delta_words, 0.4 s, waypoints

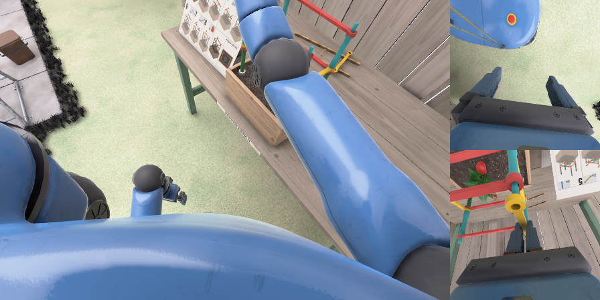R 119 268 625, 51 79 34, -56 0 83, 11. L -198 719 162, 0 100 0, -98 0 19, 94. Base. Camera 1338, 0 90 44, 100 0 0

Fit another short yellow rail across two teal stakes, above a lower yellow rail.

R down 6 tipnear 1 close 11 L right 1 B500500500
